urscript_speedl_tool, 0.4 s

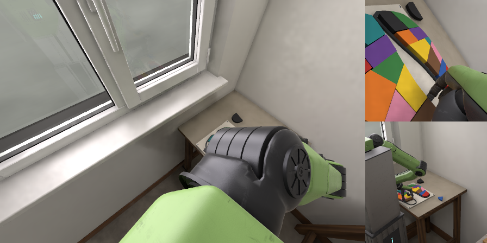R 254 744 244, 18 96 -24, 75 2 66, 44, tips 15 6 124, 15 86 125, 7 43 71, -10 40 63. Base. Head -49 56. Camera 774, 0 82 57, 100 0 0

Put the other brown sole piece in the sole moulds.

speedl(in_tool([-0.001, 0.000, -0.007, 0.00, 0.00, 0.00]), a=5)
rq_move(133)
set_thumb([0.000, -0.013, 0.000])
set_index([-0.001, 0.013, 0.000])
set_middle([0.000, 0.000, 0.000])
set_ring([0.000, 0.000, 0.000])
set_base([0.000, 0.000, 0.000])
set_head([0.00, 0.00])
